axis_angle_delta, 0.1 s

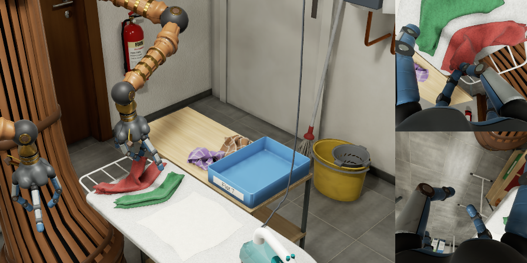R 413 -419 973, 0 0 -100, 70 71 0, 46, tips 0 -33 179, 146 0 158, 0 33 179, -146 0 157. L 548 -39 990, 3 15 -99, -19 -97 -15, 0, tips 0 8 179, 116 0 177, -1 -10 178, -116 0 177. Base. Camera 1616 -1398 2124, -44 74 -52, 87 50 -2

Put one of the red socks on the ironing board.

right position: 0.0 0.0 0.0; gripper: 4.5; thumb: 0.0 0.0 0.0; index: 0.1 0.0 -0.1; middle: 0.0 0.0 0.0; ring: 0.0 0.0 0.0
left position: 0.3 1.8 -1.4; rotation: 0.57 -0.04 0.82 4.5; thumb: 0.0 -2.5 -1.7; index: 0.0 0.0 0.0; middle: 0.1 3.5 -2.6; ring: 0.0 0.0 0.0
base: 0.0 0.0 0.0
